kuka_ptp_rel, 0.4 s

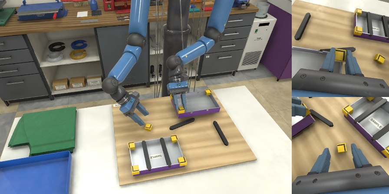R joints 22 14 73 42 -90 86, 539 -244 83, 23 63 -74, 94 -34 0, 56. L joints -50 5 85 -43 -67 -113, 492 -59 99, 73 10 -67, 14 -99 0, 29. Torso joints 830. Base. Camera 1213 -245 840, -74 2 -68, 4 100 -2

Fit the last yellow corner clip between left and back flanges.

R: PTP_REL {A1 -1.21, A2 0.71, A3 -3.14, A4 0.07, A5 2.59, A6 -0.70}
L: PTP_REL {A1 -0.09, A2 0.40, A3 -0.97, A4 -0.57, A5 0.16, A6 0.69}
L: GRIP(0.4)
